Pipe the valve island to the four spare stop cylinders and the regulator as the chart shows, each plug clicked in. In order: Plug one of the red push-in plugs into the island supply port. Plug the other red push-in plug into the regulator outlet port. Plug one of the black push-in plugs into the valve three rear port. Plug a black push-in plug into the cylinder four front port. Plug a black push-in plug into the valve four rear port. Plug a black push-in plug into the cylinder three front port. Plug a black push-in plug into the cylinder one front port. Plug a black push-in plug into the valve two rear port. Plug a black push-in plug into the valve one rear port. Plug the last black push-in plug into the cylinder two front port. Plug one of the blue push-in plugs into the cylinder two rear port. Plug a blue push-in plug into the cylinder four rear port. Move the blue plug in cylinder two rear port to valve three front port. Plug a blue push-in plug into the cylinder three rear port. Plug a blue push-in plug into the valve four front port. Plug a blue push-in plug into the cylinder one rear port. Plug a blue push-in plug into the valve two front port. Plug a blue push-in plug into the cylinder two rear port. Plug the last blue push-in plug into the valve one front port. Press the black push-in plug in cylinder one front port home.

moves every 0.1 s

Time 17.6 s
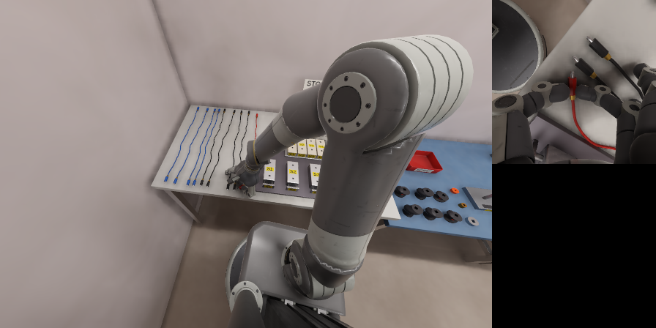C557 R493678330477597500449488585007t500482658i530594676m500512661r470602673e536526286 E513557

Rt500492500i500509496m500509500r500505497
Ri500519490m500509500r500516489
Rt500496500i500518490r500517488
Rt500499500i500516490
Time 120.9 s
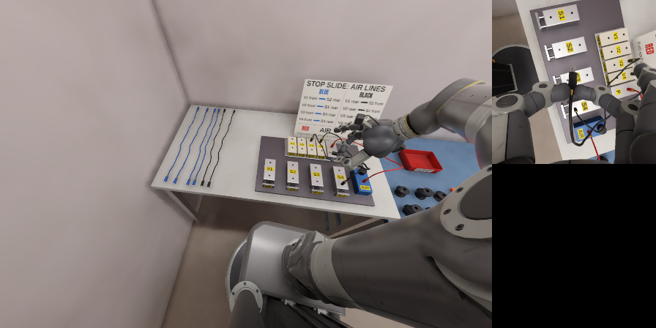C557 R581615331467592523540492591004t500483659i530595676m500511661r470607671e542519246 E513557

R500528499492496483500
R500524499492497483500
R500522500492498482500
R499520501493499482500
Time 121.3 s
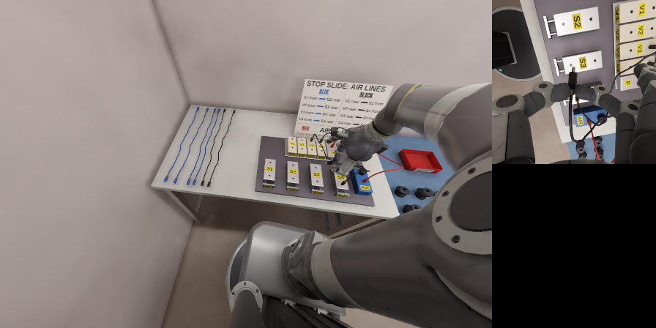C557 R581627330490599510534494594004t500483659i530595676m500511661r470607671e540519246 E513557

R498518501494499482500
R498519501494499482500
R499520501494500482500
R499524501494500482500
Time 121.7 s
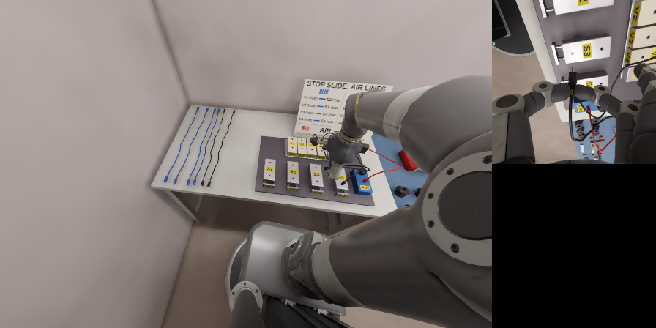C557 R581635330517599501532494595004t500483659i530595676m500511661r470607671e541519249 E513557

R499528501494500483500
R501531501495500485500
R502532500496499487500
R501527500497499491500
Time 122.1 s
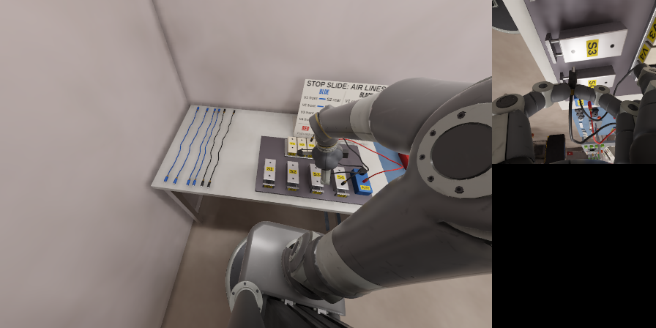C557 R582648330538592493530494595004t500483659i530595676m500511661r470607671e547519261 E513557

R501520500499500494500
R501511500
Rt500518487i500499500m500475483
Rt500515489i500496502m500480487r500499501
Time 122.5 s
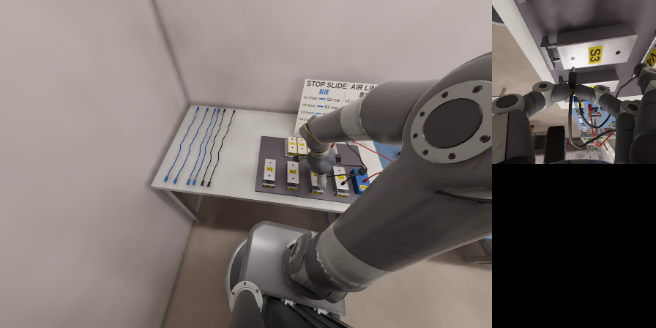C557 R583654331543590493530494595004t500483659i530595676m500511661r470607671e549520267 E513557

Rt500512492i500494502m500485491r500497502
Rt500510493i500497501m500487493r500498501
Ri500501500r500500499
Ri500503499
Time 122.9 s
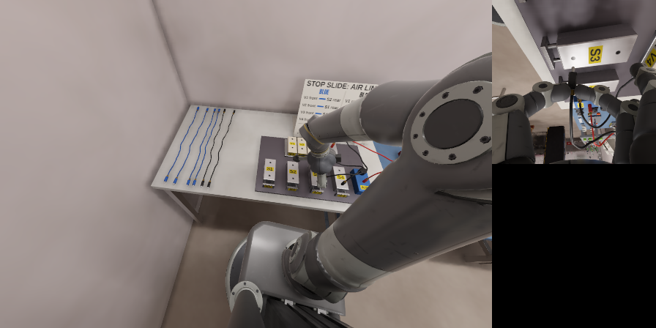C557 R583654330543590493530494595004t500483659i530591678m500511661r470603673e549520267 E513557

R499503500501500499500
R498506499502500498500
R498508499503500497500
R499509499503500497500i500501499m500487492r500507496
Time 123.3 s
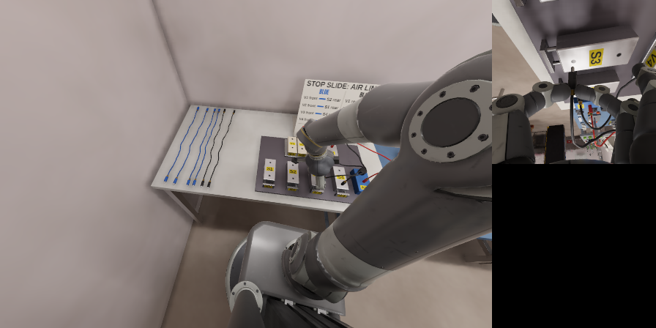C557 R582656330545589495530490595004t500483659i530593677m500511661r470601675e549521268 E513557

R500508499503500498500
R501507499
R502504499
R503503499
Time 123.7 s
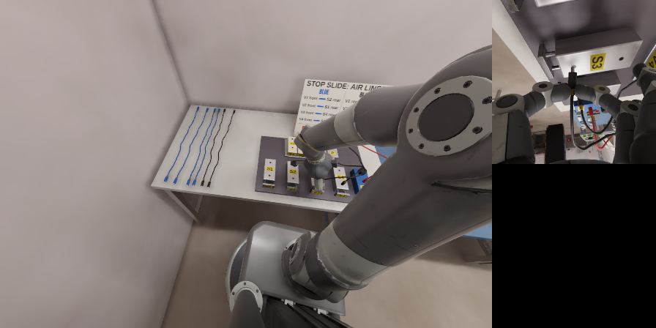C557 R583659330547588497530487595005t500483659i530594676m500511661r470606671e550521270 E513557

R503503499
R503503499
R501502500
R499501500500500501500
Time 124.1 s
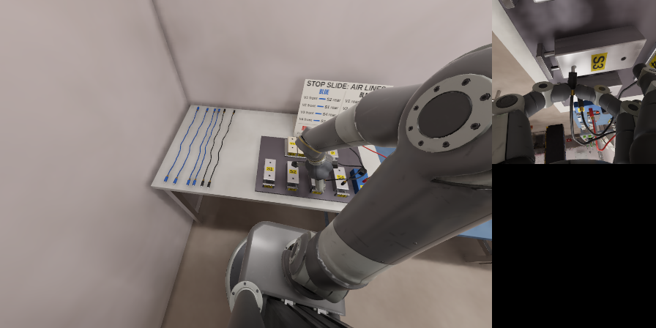C557 R584660330547588497530487595004t500483659i530594676m500511661r470607671e551521270 E513557

R497500501499499505500
R496499502499499509500i500501500m500486491
R496499503500499510500t500512492m500483489
R496499503500499511500t500513491m500480487
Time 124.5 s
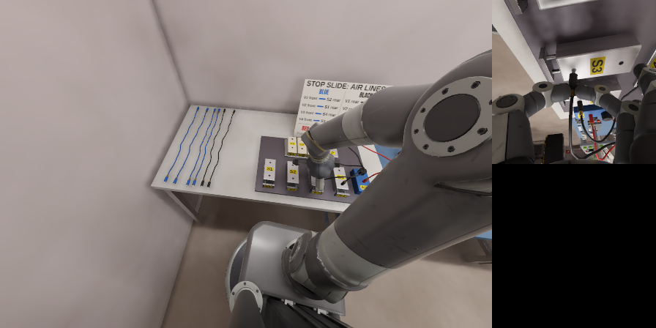C557 R582660330538593497530491595005t500483658i530595676m500511661r470607671e551521268 E513557

R497500503499499511500t500512492i500499501m500482488
R497501503499500511500t500513491m500480487
R497501503500500511500t500515490m500477485
R497501502500500510500t500517489m500475483
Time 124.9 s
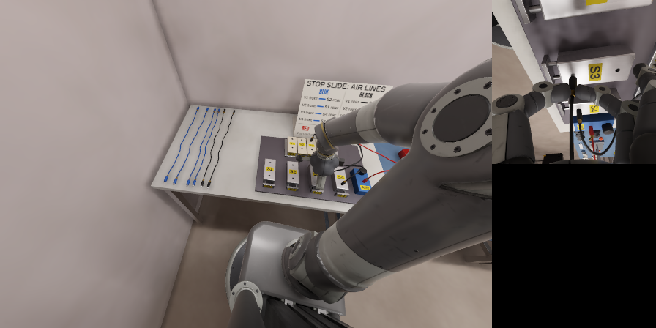C557 R580659332522597497530497595005t500483658i530594677m500511661r470607671e552521267 E513557

R499503501t500518488m500472480
R500505501t500518487i500501499
R499507500
R499507500
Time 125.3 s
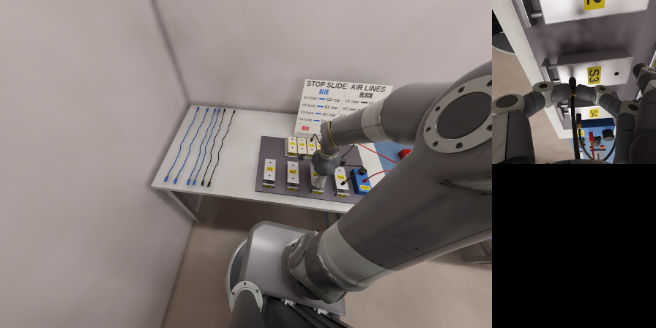C557 R580660332518598497530498595005t500484658i530594676m500512661r470607671e553521268 E513557

R499507500
R499508499
hold
R501504499
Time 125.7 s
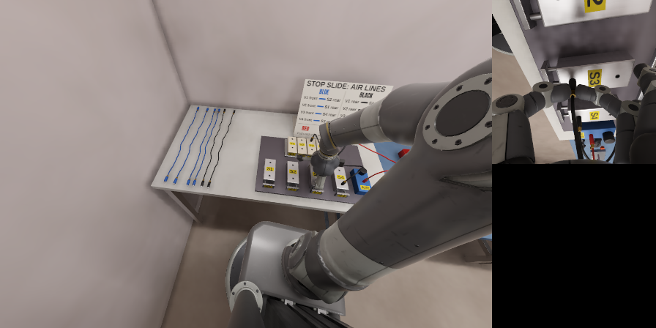C557 R579661332518598497530498595005t500484658i530595676m500512661r470607671e554521269 E513557

R501504499
hold
R501504499
hold
R500500500
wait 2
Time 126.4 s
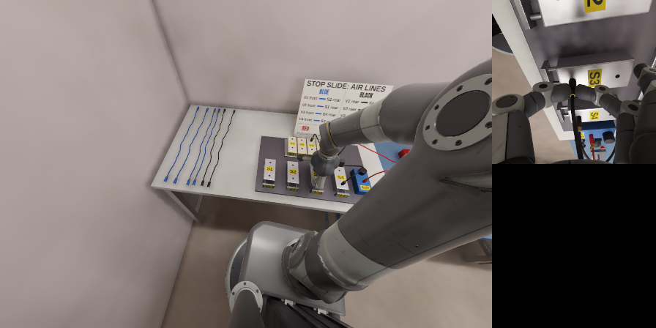C557 R579661332517598497530498595005t500484658i530595676m500511661r470607671e554521268 E513557

hold
Rt500514491m500478485
Rt500505498m500492496
Rt500499500m500501500r500501500
Rt500498500m500502500
Rt500496500m500504500
Rt500495500m500505500r500500501
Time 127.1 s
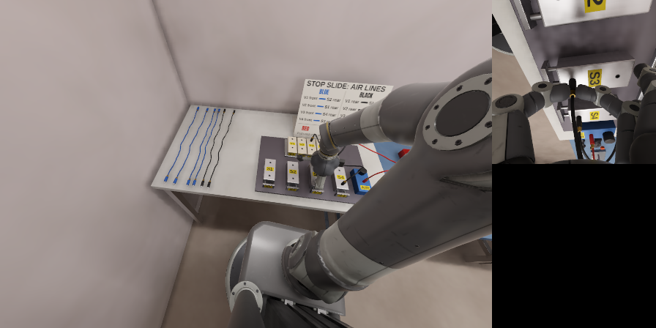C557 R579661332517598496530498595008t500482658i530595676m500513661r470607671e554521268 E513557

Rt500498500i500505498m500505500r500502499
Ri500517491m500503499r500510493
R500499500t500499499i500520489m500504499r500512491
R498494500t500496499i500519488m500505499r500509493
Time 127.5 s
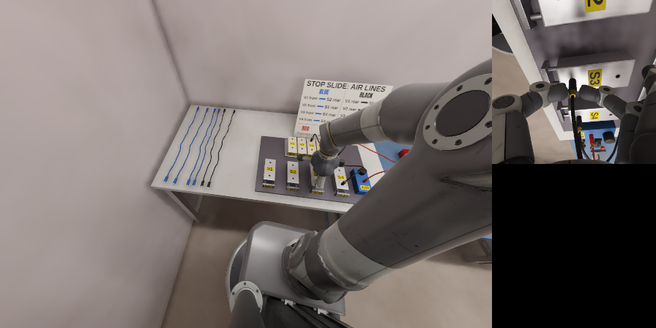C557 R579661332517598496530498595015t500480658i530608669m500518660r470614666e554521268 E513557

R496487499498500501500t500496500i500515489r500506495
R492475497494500502500i500510492r500506494
R489465495490500504500r500506494
R488464493486500505500i500503497r500505495
